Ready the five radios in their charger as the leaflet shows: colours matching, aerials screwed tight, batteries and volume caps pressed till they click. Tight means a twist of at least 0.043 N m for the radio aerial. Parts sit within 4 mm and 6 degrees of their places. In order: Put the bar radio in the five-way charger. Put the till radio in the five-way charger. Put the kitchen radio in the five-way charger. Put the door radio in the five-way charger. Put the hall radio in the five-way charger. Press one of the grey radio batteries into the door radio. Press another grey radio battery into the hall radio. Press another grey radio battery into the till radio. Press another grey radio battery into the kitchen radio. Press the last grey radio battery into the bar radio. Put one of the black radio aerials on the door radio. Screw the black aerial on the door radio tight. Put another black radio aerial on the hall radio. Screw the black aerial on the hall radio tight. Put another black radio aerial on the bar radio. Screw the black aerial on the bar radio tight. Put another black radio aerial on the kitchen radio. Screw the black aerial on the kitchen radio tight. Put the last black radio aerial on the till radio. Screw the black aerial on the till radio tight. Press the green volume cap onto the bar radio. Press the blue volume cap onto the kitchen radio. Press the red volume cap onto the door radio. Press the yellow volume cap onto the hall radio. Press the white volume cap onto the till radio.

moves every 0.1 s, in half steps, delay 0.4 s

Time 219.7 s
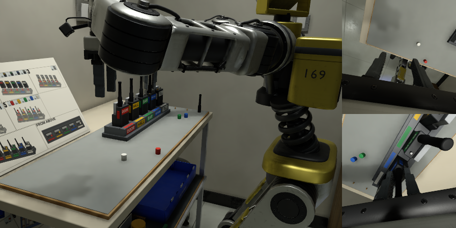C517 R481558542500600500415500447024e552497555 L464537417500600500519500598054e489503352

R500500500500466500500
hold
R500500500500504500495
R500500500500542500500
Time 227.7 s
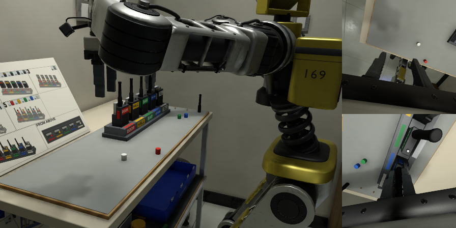C517 R481558542500600500401500484014e551496554 L464537417500600500520500598054e489503352

R499502502499620502500
R497502501500620500500
R497502501500620500500e498484493
R499502502500620500500
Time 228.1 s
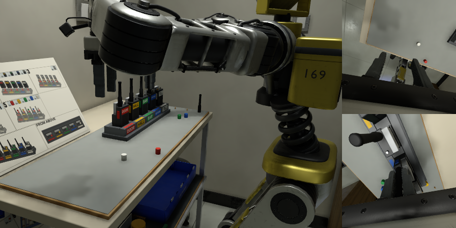C517 R481558542500600500425500567014e551494553 L464537417500600500520500598054e489503352

R499502502500620500500
R499502502502620501500
R499502502502620501500
R499502502500620500500
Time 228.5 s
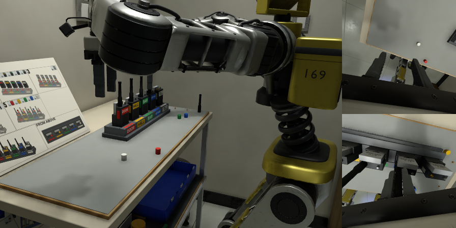C517 R481558542500600500505500600014e551492553 L464537417500600500519500598054e489503352

R499502502500620500500
R502502501502620501500e499480491
R502502501502620501500
R502502501500620500500
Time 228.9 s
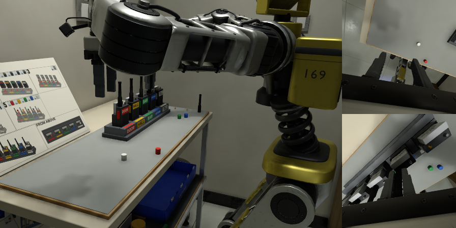C517 R481558542500600500581500559014e551489552 L464537417500600500519500598054e489503352

R500502500500620500500
R500502500500616500500
R500502500500580500500
R500502500500534500500
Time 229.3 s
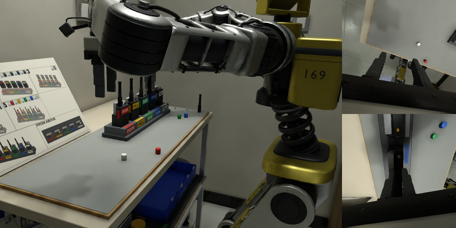C517 R481558542500600500597500474014e550486550 L464537417500600500519500598054e489503352

hold
hold
R500502500500498500510
R500502500500498500509
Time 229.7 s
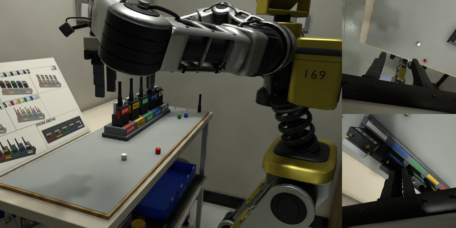C517 R481558542500600500551500414014e550483549 L464537417500600500519500598054e488503352

R500500500500496500500
R500500500500460500500
R500500500500414500500
R499500502500388500500
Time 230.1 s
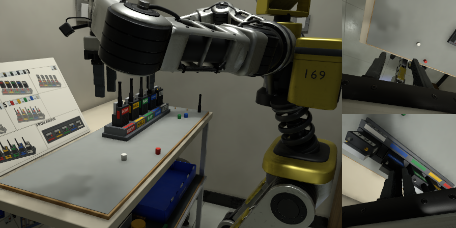C517 R481558542500600500548500412024e550483549 L464537417500600500520500598054e488503352

R497498501500382500500
R500500500500382500500e500508504
R500500500500382500500
R500500500500382500500
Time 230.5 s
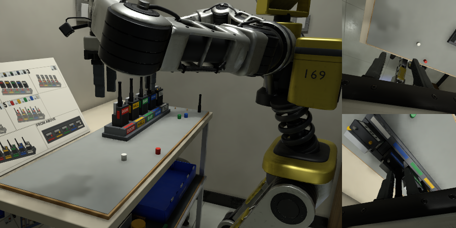C517 R481559542500600500572500431023e550485550 L464537417500600500519500598054e488503352

R500500500500382500500
R498500499500382500500
R498500499500380500500
R500500500500380500500
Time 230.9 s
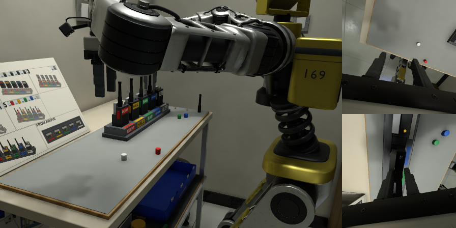C517 R481558542500600500599500512023e550487551 L464537417500600500519500598054e488503352

R500500500500382500500
R500500500500382500500
R500500500500386500487e501504503
R500500500500422500500
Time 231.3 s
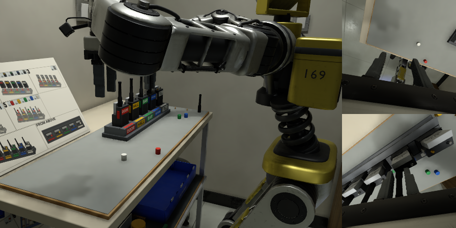C517 R481558542500600500554500584023e551491552 L464537417500600500519500598054e489503352

R500500500500468500500
hold
R500500500500502500495
R500500500500540500500
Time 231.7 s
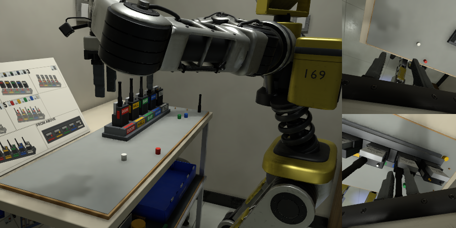C517 R481558542500600500471500596014e551493553 L464537417500600500519500598054e489503352

R500500500500586500500
R500500500500612500500
R500500500499618502500
R500500500499618502500e500484496
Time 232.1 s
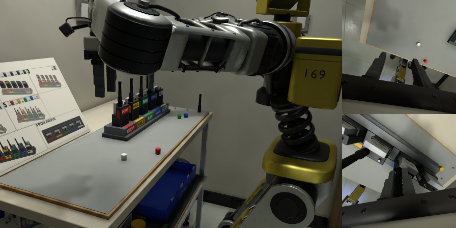C517 R481558542500600500461500592014e551493553 L464537417500600500519500598054e489502352

R500500500500618500500
R500500500500618500500
R502500501500618500500
R502500501500618500500
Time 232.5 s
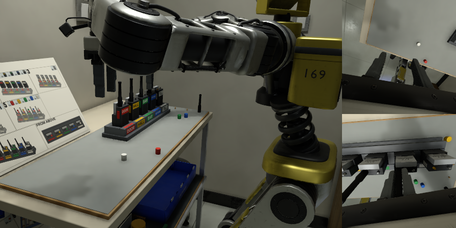C517 R481558542500600500540500591014e551490553 L464537417500600500519500598054e489502352

R500500500500618500500
R500500500500618500500e498480489
R500500500500620500500
R500500500500620500500
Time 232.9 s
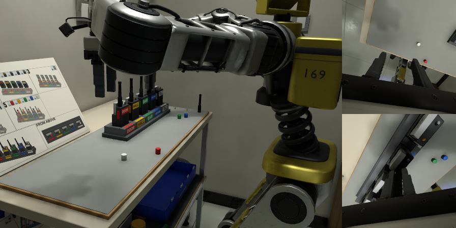C517 R481558542500600500593500538014e551488552 L464537417500600500519500598054e489502352

R501500498500616500500
R501500498500580500500
R500500500500534500500
hold
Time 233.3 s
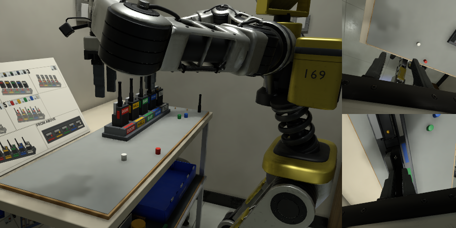C517 R481558542500600500583500444015e550484549 L464537417500600500519500598054e489503352

hold
R500500500500500500510
R500500500500500500509
hold
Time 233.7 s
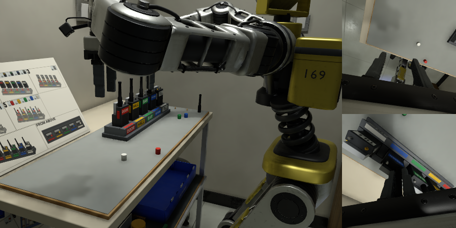C517 R481558542500600500549500413014e550483548 L464537417500600500519500598054e488503352

hold
hold
hold
R502476501500494500511
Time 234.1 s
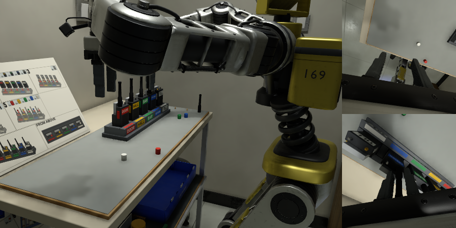C517 R481558542500600500548500412023e550483548 L464537417500600500520500598054e488503352

R507454505500488500500
R519458511500478500500
R535480521500462500500
R557500536500436500500
R576514549500412500500
R588520556500398500500
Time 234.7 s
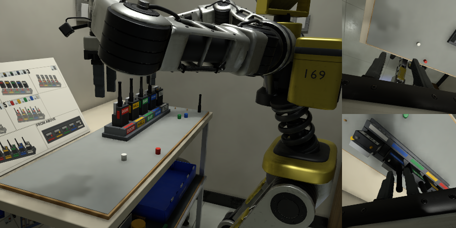C517 R482552543500600500554500416023e551481549 L464537417500600500519500598054e488503352

R594522558501390498500
R596524559501386498500e592520547
R595524561501386498500e597534542
R595524561500386500500e601546537
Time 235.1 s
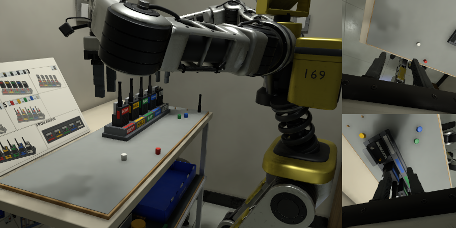C517 R495553551499600500589501454034e563480557 L464537417500600500519500598054e489503352

R595524561501388498500
R586522555501396498500
R576522547501408498500
R554528533500432500500
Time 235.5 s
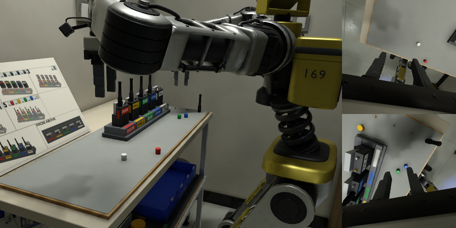C517 R516558564500600500594500535034e583485568 L464537417500600500519500598054e489502352

R534532519500460500500
R514522509501482498500
R503506503
hold
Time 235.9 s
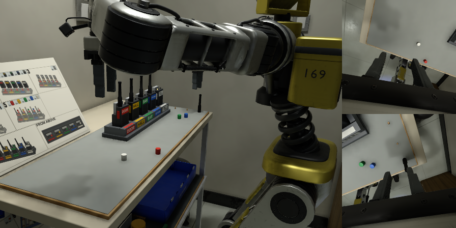C517 R534563575500600500547500588034e603494572 L464537417500600500519500598054e489502352

R500500500500500500500
hold
R500504500
R501524498
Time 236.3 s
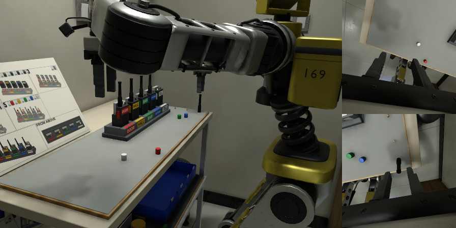C517 R537567576500600500535500594034e607496572 L464537417500600500519500598054e489502352

R501548498
R501568498
R500576500
R500566500
R500546500
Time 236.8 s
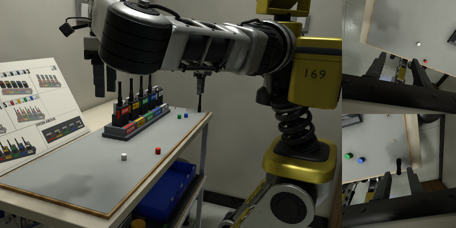C517 R537572576500600500535500594034e606498572 L464537417500600500519500598054e489502352

R500522500
hold
hold
R500500500500500500466
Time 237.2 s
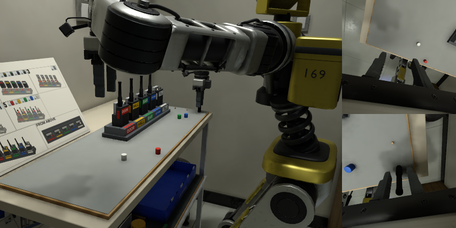C517 R537585576501600500535500594034e603501573 L464537417500600500520500598054e489502352

hold
hold
hold
hold
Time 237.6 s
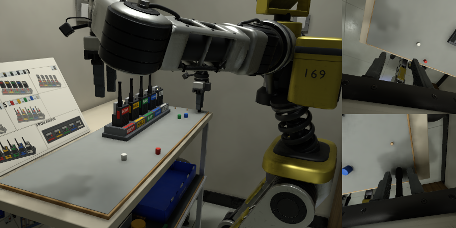C517 R537586576500600500535500594029e603502573 L464537417500600500520500598054e489502352

hold
R498476499500496500500
R494452498500488500500
R483450494500470500500
R471462492500450500500
R457466489500426500500
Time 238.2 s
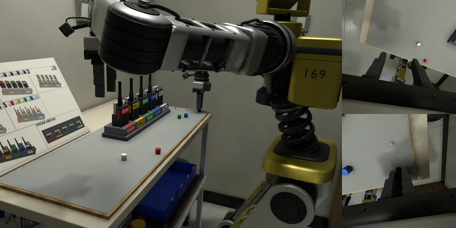C517 R537586576501600500535500594014e603502573 L464537417500600500519500598054e489502352

R451466484500408500500
R445466482500398500500
R441466480500394500500
R439464482500392500500e444480490
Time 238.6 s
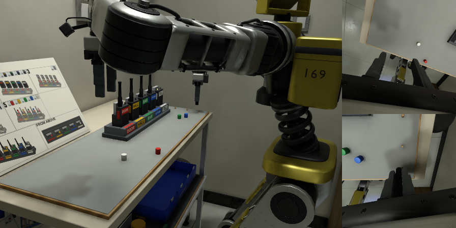C517 R532576575500600500507500600014e602500573 L464537417500600500519500598054e489502352

R440464482500392500500
R440462482500392500500
R443466481500392500500
R441466480500392500500
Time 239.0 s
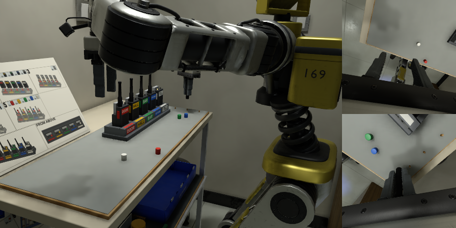C517 R520569571500600500436500577014e592497572 L464537417500600500519500598054e489502352

R441464480500392500500
R441464480500392500500e443492477
R443466481500394500500e446488474
R446468484502402501500
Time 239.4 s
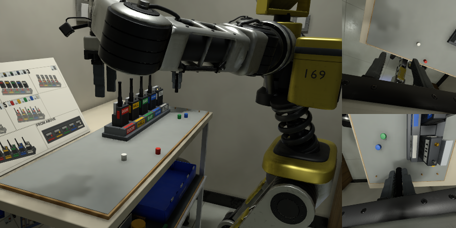C517 R507561567500600500400500507014e580495569 L464537417500600500519500598054e489503352

R454476485502414501500
R466494489500436500500
R477508494500456500500
R488510498499478502500
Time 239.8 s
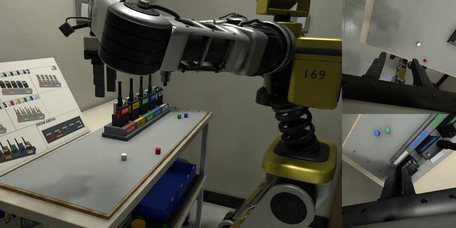C517 R495553563500600500424500435014e568493565 L464537417500600500520500598054e489503352

hold
R500500500500500500500
hold
R500500500
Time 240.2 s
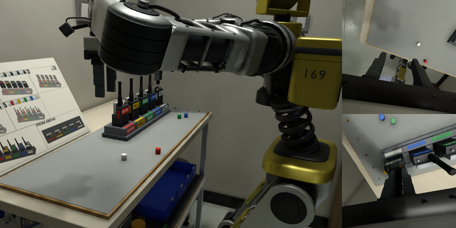C517 R488552561500600500459500409014e560494561 L464537417500600500520500598054e489503352

hold
R500508500
R500516500
R500520500
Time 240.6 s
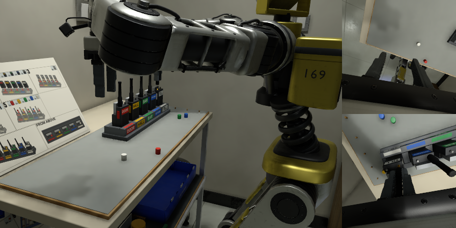C517 R488553561500600500459500409014e560494560 L464537417500600500519500598054e489503352

R500518500
R500516500
R500514500500498500500
R500510500
R500510500
